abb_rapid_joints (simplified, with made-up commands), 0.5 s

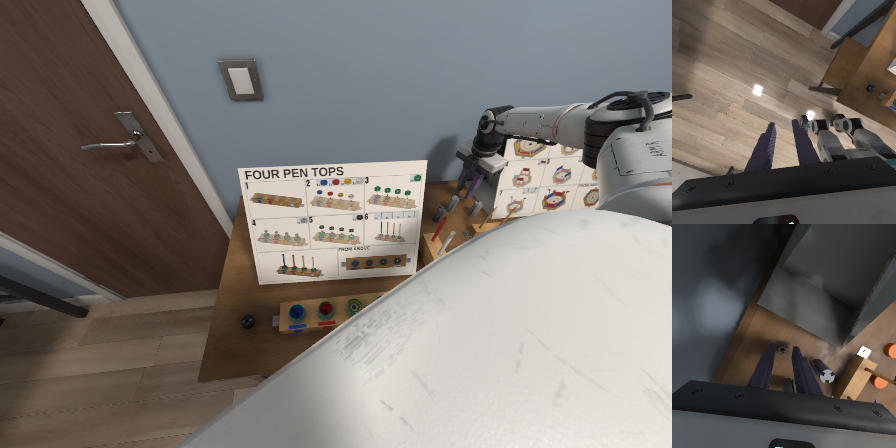R joints 84 75 -116 47 -77 63 -110, 363 -737 36, -3 -14 -99, -99 15 0, 30. L joints 125 84 -100 114 -75 111 -141, 340 410 308, 0 0 -100, 11 -99 0, 30. Torso joints 383. Base. Head -34 51. Camera 134 -43 567, 52 -36 -77, -56 -83 0
T_ROB_R: MoveAbsJ [83.5,75.1,-115.8,47.1,-76.8,62.9,-110.1], v10, fine, tool0;
T_ROB_R: g_MoveTo 29.9;
T_ROB_L: MoveAbsJ [125.2,83.7,-100.3,114.5,-75.5,110.6,-140.6], v10, fine, tool0;
T_ROB_L: g_MoveTo 30.0;
Set_torso [383.4];
Set_base [0.0,0.0,0.0];
Set_head [-34.4,50.6];

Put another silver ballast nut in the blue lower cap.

T_ROB_R: MoveAbsJ [82.4,74.9,-115.8,47.2,-76.4,61.6,-109.7], v20, fine, tool0;
Set_head [-34.3,50.6];
